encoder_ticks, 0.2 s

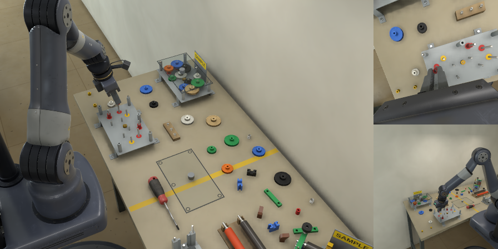R joints -56 38 97 -18 39 69, 345 348 919, 24 0 -97, 1 -100 1, 11. Torso joints 534. Base. Camera 78 -800 1907, 31 65 -70, 90 -44 -1
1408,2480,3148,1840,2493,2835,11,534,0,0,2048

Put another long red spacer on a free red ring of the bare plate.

1407,2487,3149,1837,2487,2839,0,534,0,0,2048
